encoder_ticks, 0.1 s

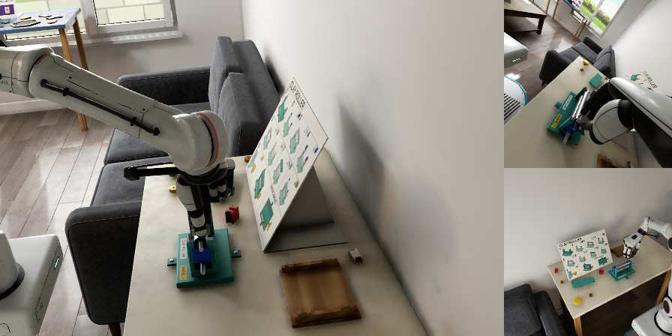R joints 25 21 90 3 108 -156, 550 -82 139, 0 7 -100, 1 100 7, 15, tips 21 49 176, 33 85 177, 8 85 177, -14 61 80, -31 60 72. Torso joints 394. Base. Camera 596 -1030 730, 6 89 -45, 99 -11 -8
2329,2284,3075,2078,3274,274,15,21,49,176,33,85,177,8,85,177,-14,61,80,-31,60,72,394,0,0,2048

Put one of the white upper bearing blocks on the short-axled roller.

2326,2288,3082,2080,3259,278,0,22,58,173,32,81,176,9,80,176,-15,61,80,-30,59,73,394,0,0,2048
